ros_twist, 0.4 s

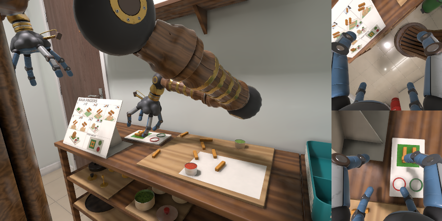R 655 6 111, 10 48 -87, 58 -74 -34, 125, tips 0 -72 179, 72 0 179, 0 73 179, -72 0 179. L 367 281 404, 9 -16 -98, -25 -96 14, 195, tips 0 110 179, 110 0 179, 0 -110 179, -110 0 179. Camera -201 -402 411, 93 29 -23, 28 -96 -6

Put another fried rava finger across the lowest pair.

right_twist: {linear: {x: -0.179, y: -0.125, z: -0.016}, angular: {x: -0.03, y: 0.01, z: 0.11}}
right_gripper: {position: 0.126}
right_thumb: {thumb_x: 0.000, thumb_y: 0.000, thumb_z: 0.000}
right_index: {index_x: 0.000, index_y: 0.000, index_z: 0.000}
right_middle: {middle_x: 0.000, middle_y: 0.000, middle_z: 0.000}
right_ring: {ring_x: 0.000, ring_y: 0.000, ring_z: 0.000}
left_twist: {linear: {x: 0.000, y: 0.000, z: 0.000}, angular: {x: 0.00, y: 0.00, z: 0.00}}
left_gripper: {position: 0.195}
left_thumb: {thumb_x: 0.000, thumb_y: 0.000, thumb_z: 0.000}
left_index: {index_x: 0.000, index_y: 0.000, index_z: 0.000}
left_middle: {middle_x: 0.000, middle_y: 0.000, middle_z: 0.000}
left_ring: {ring_x: 0.000, ring_y: 0.000, ring_z: 0.000}
